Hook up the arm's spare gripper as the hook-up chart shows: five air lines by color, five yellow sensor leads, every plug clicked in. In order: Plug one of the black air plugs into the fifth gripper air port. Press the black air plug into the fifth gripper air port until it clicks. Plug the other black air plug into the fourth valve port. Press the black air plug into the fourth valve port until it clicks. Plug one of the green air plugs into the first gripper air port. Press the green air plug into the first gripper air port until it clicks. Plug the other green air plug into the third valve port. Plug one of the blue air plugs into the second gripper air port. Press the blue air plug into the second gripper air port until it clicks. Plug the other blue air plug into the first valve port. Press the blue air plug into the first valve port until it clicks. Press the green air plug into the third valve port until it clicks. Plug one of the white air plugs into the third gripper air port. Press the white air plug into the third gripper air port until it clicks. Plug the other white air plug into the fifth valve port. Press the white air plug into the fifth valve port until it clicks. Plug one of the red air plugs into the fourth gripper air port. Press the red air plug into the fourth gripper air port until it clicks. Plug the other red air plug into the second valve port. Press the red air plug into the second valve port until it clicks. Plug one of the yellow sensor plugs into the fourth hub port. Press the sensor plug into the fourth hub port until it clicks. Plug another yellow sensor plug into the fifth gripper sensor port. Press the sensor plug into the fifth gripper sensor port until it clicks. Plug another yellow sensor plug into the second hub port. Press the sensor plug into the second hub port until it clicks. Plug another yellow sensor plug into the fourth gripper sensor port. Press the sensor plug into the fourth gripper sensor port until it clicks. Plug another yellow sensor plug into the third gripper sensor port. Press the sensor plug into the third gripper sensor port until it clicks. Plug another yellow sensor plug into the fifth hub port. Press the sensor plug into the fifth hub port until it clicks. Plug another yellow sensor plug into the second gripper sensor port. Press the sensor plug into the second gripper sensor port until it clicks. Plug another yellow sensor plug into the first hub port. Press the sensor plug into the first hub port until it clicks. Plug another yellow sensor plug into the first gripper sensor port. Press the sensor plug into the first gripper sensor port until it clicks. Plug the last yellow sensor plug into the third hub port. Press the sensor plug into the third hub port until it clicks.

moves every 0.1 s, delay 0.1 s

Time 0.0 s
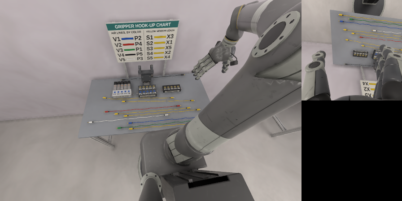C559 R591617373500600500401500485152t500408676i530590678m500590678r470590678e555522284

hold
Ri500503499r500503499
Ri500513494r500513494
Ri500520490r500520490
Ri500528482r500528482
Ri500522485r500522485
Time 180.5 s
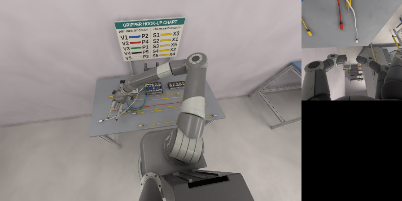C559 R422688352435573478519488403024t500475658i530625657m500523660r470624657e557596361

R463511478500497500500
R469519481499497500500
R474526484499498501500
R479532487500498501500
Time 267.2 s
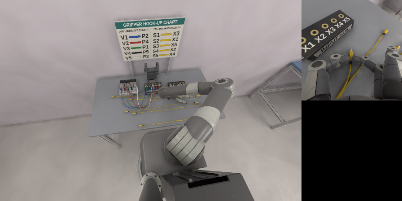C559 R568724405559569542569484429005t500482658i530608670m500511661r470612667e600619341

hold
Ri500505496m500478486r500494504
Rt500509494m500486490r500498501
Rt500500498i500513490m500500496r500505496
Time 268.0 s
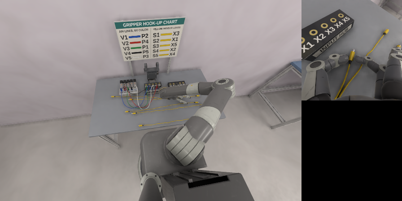C559 R569724405559569543569485429019t500478658i530617664m500520660r470622659e600619341

Rt500497500i500505496m500501500r500502498
Rt500498500i500505496r500498502
Ri500505495
Rr500501499
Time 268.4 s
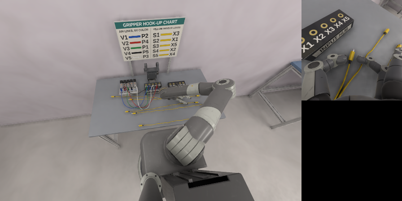C559 R568724405558569544569486429024t500475657i530622660m500523660r470624657e601619340

R500499500t500499501r500500499
hold
R500498501t500500501r500502498
R500495501t500501500r500505495e502500498
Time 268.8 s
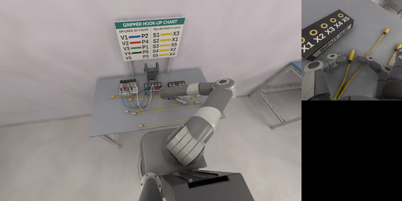C559 R568724405558569543569486429025t500474658i530624657m500523660r470621660e601619340

R500491500
R500487499r500504496
R499479499499500501500r500502498
R499473499e506481494
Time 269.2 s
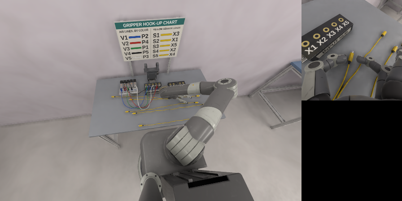C559 R568720405558569543569486429025t500475658i530625657m500523660r470622659e602618340

R499476498498500502500
R498484498498500502500
R499495500499501501500
R499504500499501501500
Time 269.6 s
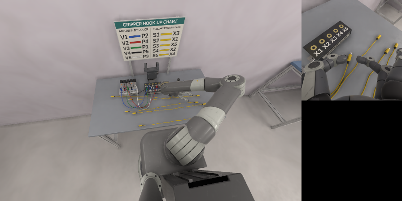C559 R567710404556571542570487429024t500475658i530625657m500523660r470621660e604609337

R499509499
R500510499
R500506500
hold
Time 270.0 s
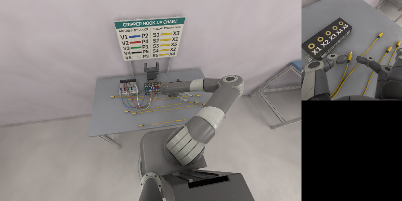C559 R567713404556572541569487429024t500475658i530625657m500523660r470621660e603610338

hold
R500502500499502500500
R500504500499504500500e498506505
R500507501500507500500
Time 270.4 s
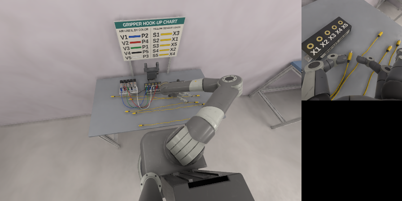C559 R567714404557572539568486428024t500475658i530625657m500523660r470621660e603611338

R501510501500509500500
R501513501499510500500
R500513502500510500500
R500512501500508500500e492511509
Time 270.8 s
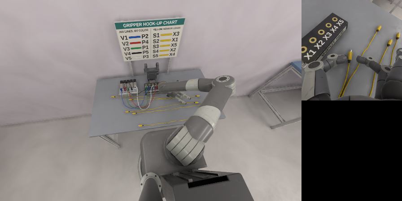C559 R568720404561573531557486419024t500475658i530625657m500523660r470621660e599615342

R500511500500505500500
R501509500
R500507500
R499505500
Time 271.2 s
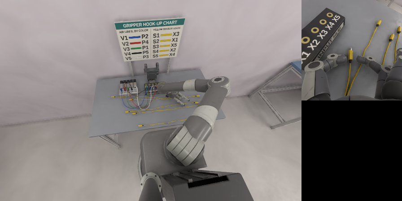C559 R568725404563573527552486416024t500475658i530625657m500523660r470621660e596620345

R500503500
R500503499499500500500
R500502499
Rt500499501
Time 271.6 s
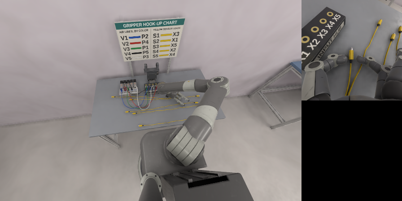C559 R568726405564572527552486416023t500476657i530625657m500523660r470621660e595620345

hold
Rt500503501m500496500
Rt500504501m500495500
Rm500495500
Rt500503501m500495500
Rt500503501m500495500
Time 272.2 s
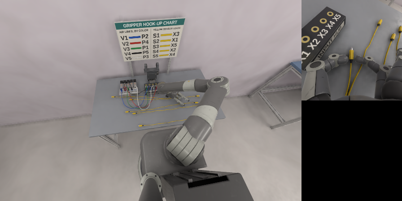C559 R568726405563573527552486416016t500479657i530625657m500519660r470621660e595620345

Rm500495500
Rt500503500m500495500
Rt500504500m500495500
Rt500504500m500495500
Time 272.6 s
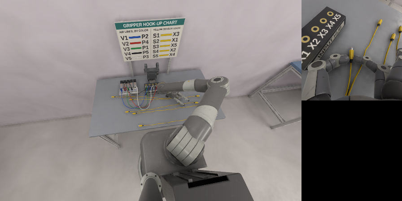C559 R568726405563573527552486416008t500482658i530625657m500513660r470621660e595620345

Rt500502499i500499501m500495497
Rt500508495i500496504m500485490r500500499
Rt500514491i500493506m500476483r500496503
Rt500515490i500493506m500474481r500493505
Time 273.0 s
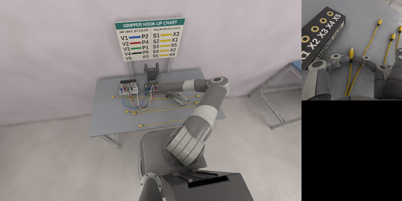C559 R568726405563573527552486416006t500483658i530624657m500512661r470620661e595620345

Rt500517490i500492506m500473481r500493505
Rt500517489i500492506r500493505
Ri500492506m500473481
Ri500492505r500494504
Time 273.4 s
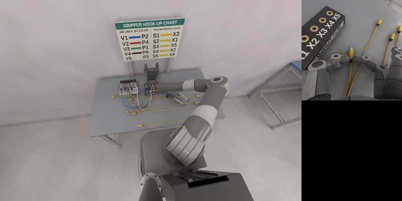C559 R568725404564573526552484416005t500483658i530615665m500512660r470614666e595620346

R500500500i500492505
R501496500i500492505
R503490501t500518489i500492505m500472481e508495496
R507484502502500501500i500492504e511490492
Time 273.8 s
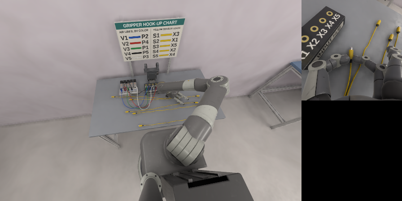C559 R568724404564573525552484416005t500483658i530605671m500511660r470609670e595619346

R515475503t500517490m500474482r500503498e514484488
R521469504501500501500t500514492i500495502m500478486r500503498e517479484
R529466505500501502500t500511494i500494503m500483490r500502499e522477478
R535465506t500509495m500485491r500503498e524477474
